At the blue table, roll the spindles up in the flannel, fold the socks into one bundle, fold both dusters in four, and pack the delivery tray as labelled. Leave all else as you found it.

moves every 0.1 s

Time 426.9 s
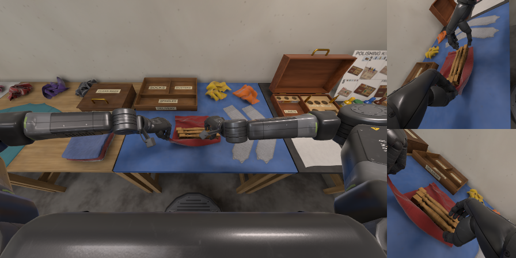C555 R519633335489599508475489596041t515519625i521575625m504575626r488576622l472578609e607567297 L467629325500600500428500430000t513453623i523452625m504449625r488453622l473452610e379558283 E500554

R496500499498498501500 L499508484500503501500
R494500498497497501500 L499509484500504501500
R492501498495497501500 L499510484501504500500
R491501498495496501500 L499511485500503500500
R491501498495496501500 L500511485500503500500
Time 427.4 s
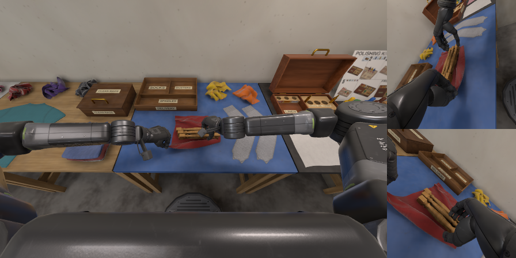C555 R515633335488599501470495595041t515519625i521575625m504575626r488576622l472578609e605566298 L467635317499600500424500435000t513453623i523452625m504449625r488453622l473452610e377561280 E500554

R491501498494496501500 L500511486500503500500
R491501498494496501500 L500512486500502500500
R491501498495495501500 L500511487500502500500
R492502498495496501500 L500510488500502500500
R493501498496497501500 L500507491500502500500
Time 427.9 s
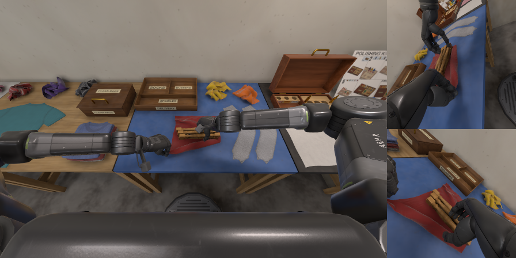C555 R510635333486599490462505593041t515519625i521575625m504575626r488576622l472578609e601565301 L467641311499600500422500438000t513453623i523452625m504449625r488453622l473452610e376565277 E500554

R496500498497498501500e495495504 L501505494
R498499499 L501502496500501500500
hold
hold
hold
R499500498t500494500i500505501m500505500r500505500l500505500 L500501499500501499500
